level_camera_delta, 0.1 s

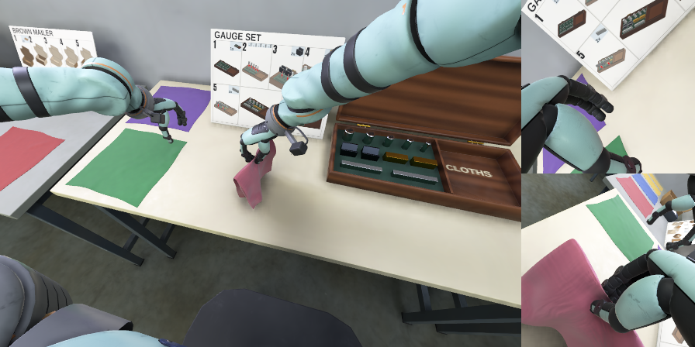R -23 384 328, 0 100 0, -98 0 22, 0, tips 16 37 102, 18 49 105, 5 48 105. L -234 362 417, 0 100 0, -24 0 -97, 56, tips 13 -5 104, 18 -73 105, 4 -74 105. Base. Head 14 46. Camera 514, -3 80 60, 100 3 0

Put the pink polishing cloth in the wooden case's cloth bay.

R500477501500500500500t501525486i498481491m499490495 L500500500500500500501t500500500i500500500m500500500 B500500500
